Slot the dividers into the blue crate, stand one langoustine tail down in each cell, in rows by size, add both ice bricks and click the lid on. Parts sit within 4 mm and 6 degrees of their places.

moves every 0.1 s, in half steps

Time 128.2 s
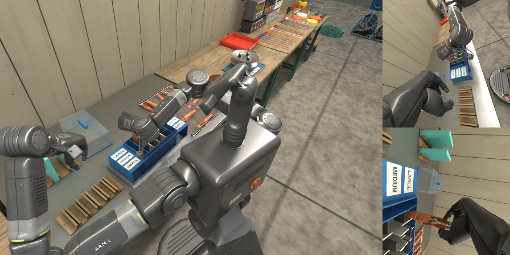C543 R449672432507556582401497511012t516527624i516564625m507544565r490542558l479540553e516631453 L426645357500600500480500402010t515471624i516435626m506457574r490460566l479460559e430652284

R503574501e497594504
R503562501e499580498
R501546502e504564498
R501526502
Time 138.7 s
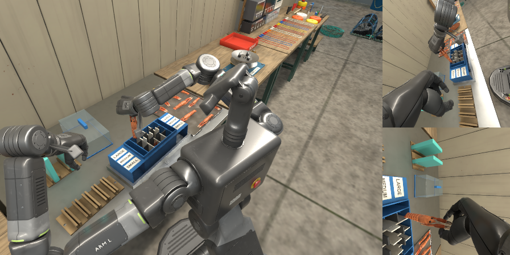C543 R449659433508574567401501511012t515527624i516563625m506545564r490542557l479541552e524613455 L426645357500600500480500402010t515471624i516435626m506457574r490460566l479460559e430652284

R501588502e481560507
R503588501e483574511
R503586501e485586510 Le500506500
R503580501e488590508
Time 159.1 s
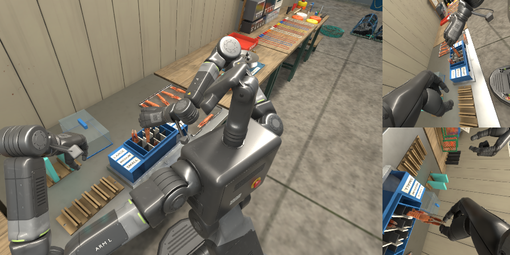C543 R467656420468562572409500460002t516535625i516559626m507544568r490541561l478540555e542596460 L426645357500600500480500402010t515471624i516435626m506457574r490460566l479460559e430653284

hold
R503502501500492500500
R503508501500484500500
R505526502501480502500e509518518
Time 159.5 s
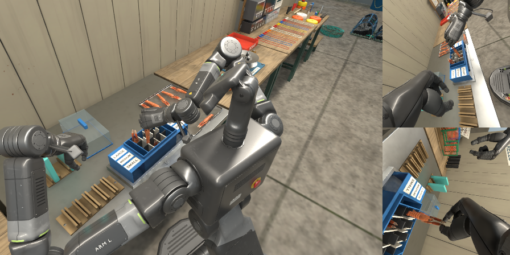C543 R467657420463562569412500453002t516535625i516559626m507544568r490541561l478540555e543597462 L426645357500600500480500402010t515471624i516435626m506457574r490460566l479460559e430653284

R503546501501482502500
R503566501
R502578499500496500500
R502584499
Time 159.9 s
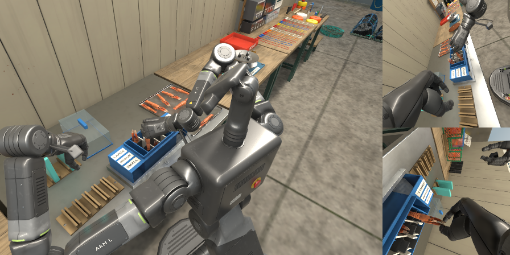C543 R467671420459562567415500448002t516535625i516559626m507544568r490541561l478540555e540605465 L426645357500600500480500402010t515471624i516435626m506457574r490460566l479460559e430653285

R501586502e461556502
R502582504e464556500
R504576503e468554498
R503562501e475550499
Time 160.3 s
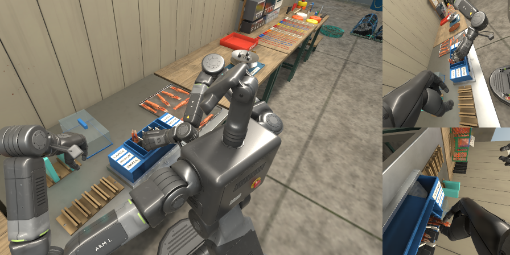C543 R467688420459562567415500448002t516535625i516559626m507544568r490541561l478540555e533617465 L426645357500600500480500402010t515471624i516435626m506457574r490460566l479460559e430653285

R502548499e482552505
R501524502e494538505
hold
hold
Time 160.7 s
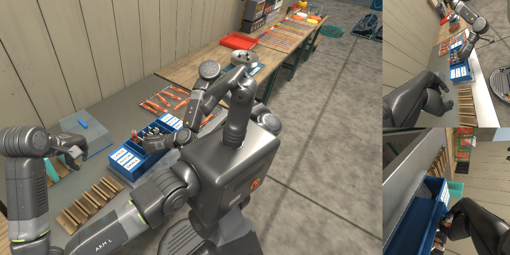C543 R467693420459562567415500448002t516535625i516559626m507544568r490541561l478540555e531625466 L426645357500600500480500402010t515471624i516435626m506457574r490460566l479460559e430653285

hold
hold
R502502499
R502502499498498501500
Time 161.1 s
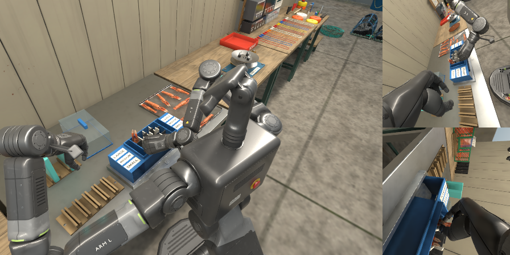C543 R467693420458562567415500447002t516535625i516559626m507544568r490541561l478540555e531624466 L426645357500600500480500402010t515471624i516435626m506457574r490460566l479460559e430653285

R501504502
R502504504
hold
hold
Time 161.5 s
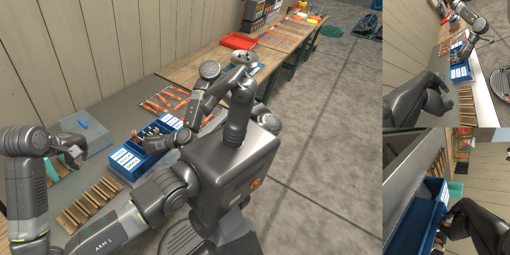C543 R467694420458562566415499447002t515535625i516559626m507544568r490541561l478540555e531625467 L426645357500600500480500402010t515471624i516435626m506457574r490460566l479460559e430653285

hold
Rt501498500i501500500l501500500
Ri501500500
Rt502499500i500499500
Rt502499500
Rt501498500i499499500
hold
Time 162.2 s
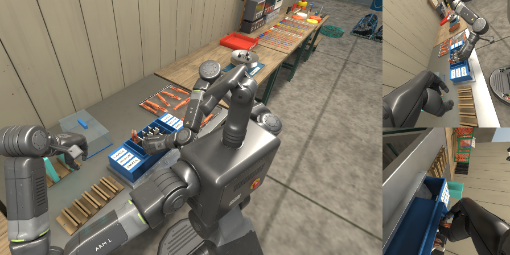C543 R467694420458562566415499447005t516531625i516559626m507544568r490541561l479540555e531625467 L426645357500600500480500402010t515471624i516435626m506457574r490460566l479460559e430653285

hold
Rt499497500
hold
Rt498497500
Rt498497500
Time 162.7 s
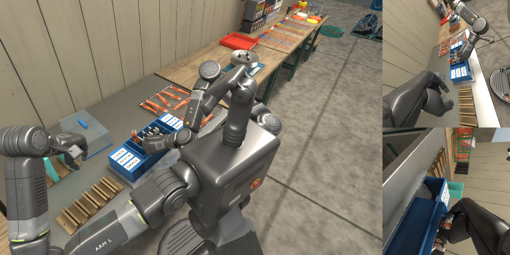C543 R467694420458562566415499447008t515528625i516559626m507544568r490541561l479540555e531625467 L426645357500600500480500402010t515471624i516435626m506457574r490460566l479460559e430653285

Rt499497500
Rt499497500
Rt500497500
R500498500
R497498499
hold
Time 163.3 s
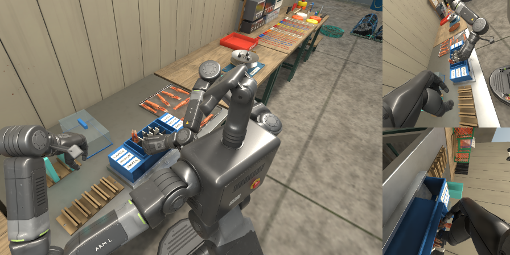C543 R467694420458562566415499447013t514523625i516559626m507544568r490541561l479540555e531625467 L426645357500600500480500402010t515471624i516435626m506457574r490460566l479460559e430653285

R498498501
R500498500
R497498499501500502500
R497498499
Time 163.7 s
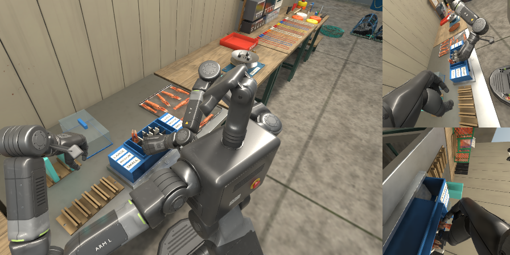C543 R466694419457561566415499447013t514523625i516559626m507544568r490541561l479540555e530625466 L426645357500600500480500402010t515471624i516435626m506457574r490460566l479460559e430653285

R497498499
R500496500
R503486501497500499500
R506466499495500496500
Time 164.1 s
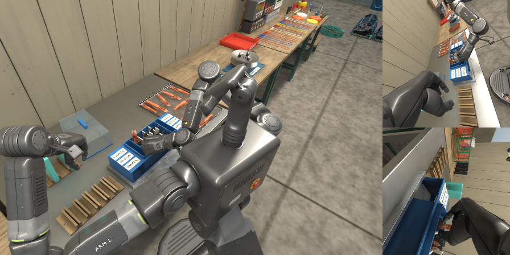C543 R466693419458562566415499447013t514523625i516559626m507544568r490541561l479540555e530625466 L426645357500600500480500402010t515471624i516435626m506457574r490460566l479460559e430653285

R508452498488500490500
R509448495477500485500e540452513
R511450495469500480500e547458517
R512452496467500479500e548462516
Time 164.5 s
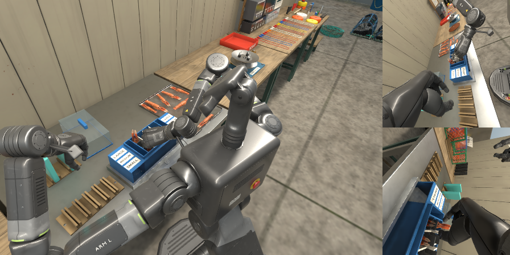C543 R467684418464574557415500447013t514523625i516558626m507544568r490541561l479540555e538616469 L426645357500600500480500402010t515471624i516435626m506457574r490460566l479460559e430653285

R510456497470500481500
R509464495477500485500
R507474496484500490500
R504486498
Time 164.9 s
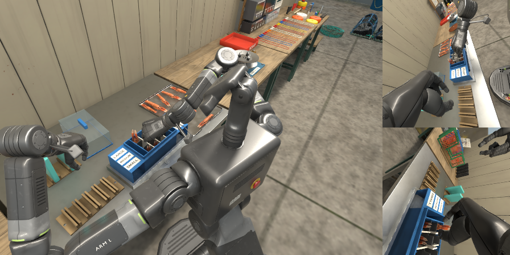C543 R469677416473586543415500447013t514523625i516558626m507544568r490541561l479540555e545611471 L426645357500600500480500402010t515471624i516435626m506457574r490460566l479460559e430653285

hold
hold
hold
R509504527t501503499i500509499m500500506r500499505l500499504
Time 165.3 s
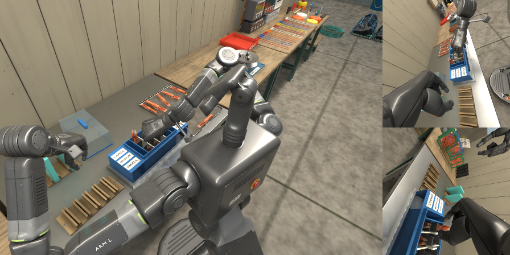C543 R469676416473586543415500447013t514523625i516559626m507544568r490541561l479540555e546611471 L426645357500600500480500402010t515471624i516435626m506457574r490460566l479460559e430653285

R517510552500504500500t501500499i500512499
R527516580497510499500l500499504
R531520596497516499500i499505500e571516533
R532522607496524497500m500500501
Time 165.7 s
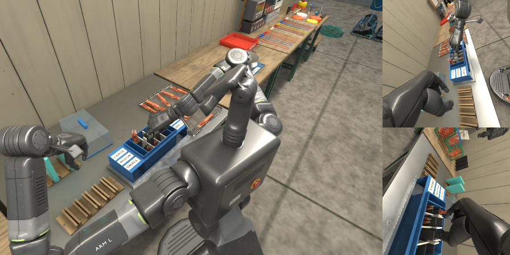C543 R475680433477587543411500454018t515524624i515570625m507544574r490540566l479539560e557615478 L426645357500600500480500402010t515471624i516435626m506457574r490460566l479460559e430653285

R532520607495528498500
R532520607494530496500
R533522609494530496500
R534522611495532498500e562520511
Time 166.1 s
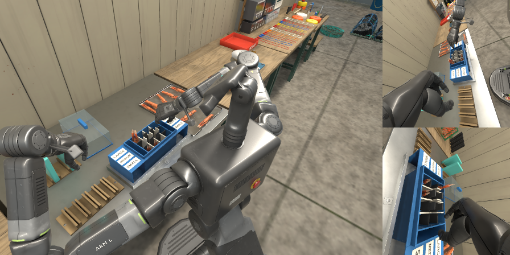C543 R482685455488590543403500474018t515523624i515570625m507543574r490540566l479539560e572620483 L426645357500600500480500402010t515471624i516435626m506457574r490460566l479460559e430653285

R534522611495532498500e561518509
R532520607495530498500e553520507
R533520609493530499500e549522504
R534522611494532501500e548516502
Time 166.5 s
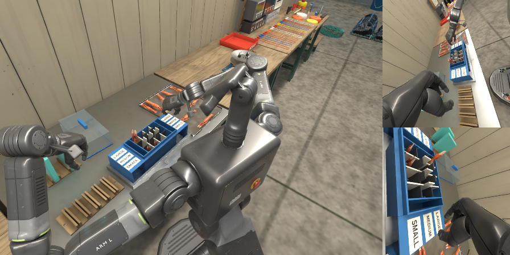C543 R489689477498592540400500496018t515523624i515570625m507543574r490540566l479539560e584624484 L426645357500600500480500402010t515471624i516435626m506457574r490460566l479460559e430653285

R534522611494532501500
R534522611496532500500
R533522609496530500500
R533522609494530501500
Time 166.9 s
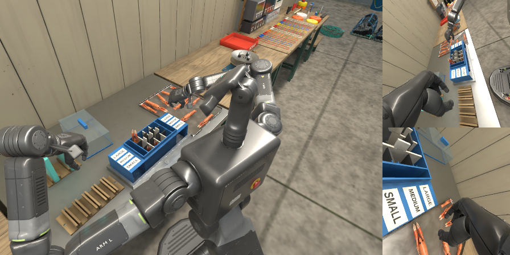C543 R495694499506593536402500518018t515523624i515570625m507543574r490540566l479539560e591628484 L426645357500600500480500402010t515471624i516435626m506457574r490460566l479460559e430653285

R534520611494530501500e518510500
R534522611495530503500
R534520611495530503500
R536522610495530503500
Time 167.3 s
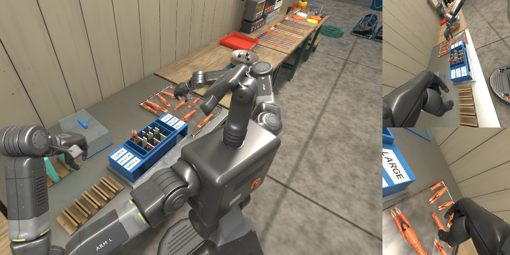C543 R502699521512595529408500538018t515523624i515570625m507543574r490540566l479539560e594631485 L426645357500600500480500402010t515471624i516435626m506457574r490460566l479460559e430653285

R533520609495530503500
R534522611495532503500e479512504
R533522609496530505500
R533526604497526504500
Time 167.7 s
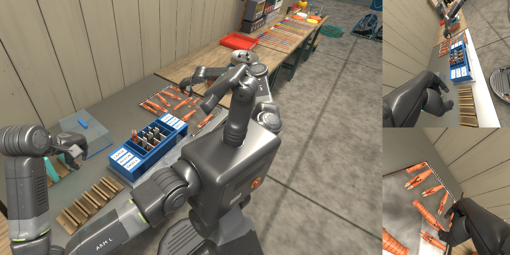C543 R509704544515596522418500557018t515523624i515570625m507543574r490540566l479539560e590634485 L426645357500600500480500402010t515471624i516435626m506457574r490460566l479460559e430653285

R533534595499520503500
R523538567
R513540538501506502500
R504526512
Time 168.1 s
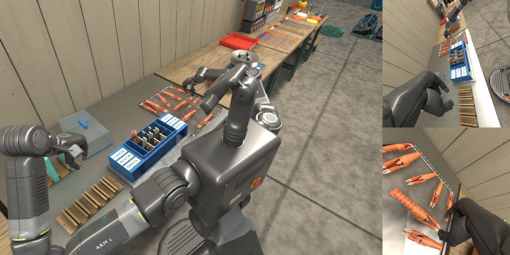C543 R513712556516597520423500563018t515523624i515570625m507543574r490540566l479539560e585641486 L426645358500600500480500402010t515471624i516435626m506457574r490460566l479460559e430653285

hold
R502498499
hold
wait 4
R501498497
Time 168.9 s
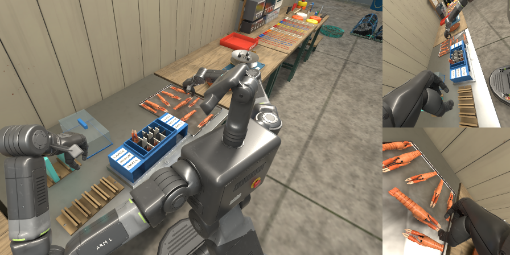C543 R513712556516597520423499563018t515523624i515570625m507543574r490540566l479539560e584641486 L426645357500600500480500402010t515471624i516435626m506457574r490460566l479460559e430653285

hold
hold
hold
R503518501
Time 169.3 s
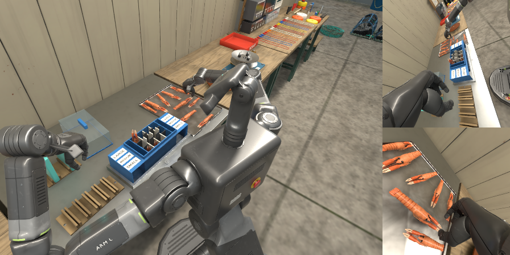C543 R513712555516597520423499563018t515523624i515570625m507543574r490540566l479539560e584641486 L426645357500600500480500402010t515471624i516435626m506457574r490460566l479460559e430653285

R502538499499500498500
R502550499e485520501
R500542500e487516500
R502526499e492512502
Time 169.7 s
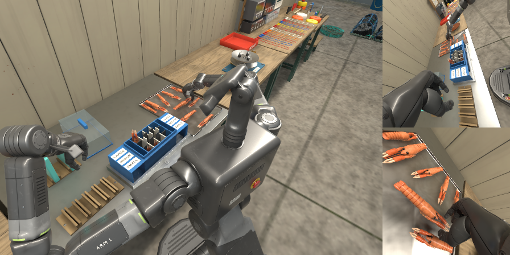C543 R513722555517597520423501563018t515523624i515570625m507543574r490540566l479539560e582645486 L426645358500600500480500402010t515471624i516435626m506457574r490460566l479460559e430653285

Re497500499
R502500499
hold
hold
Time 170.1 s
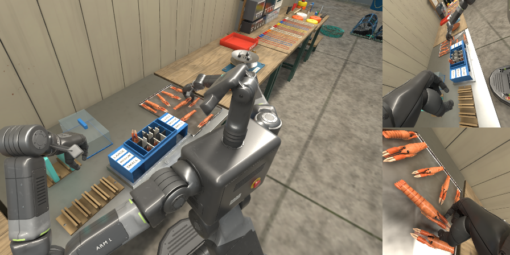C543 R513722555517597520423500563018t515523624i515570625m507543574r490540566l479539560e581645486 L426645357500600500480500402010t515471624i516435626m506457574r490460566l479460559e430653285

hold
Rt500502500i500497500
Rt500504500i500495500
Ri500495500
Rt500503500i500495500
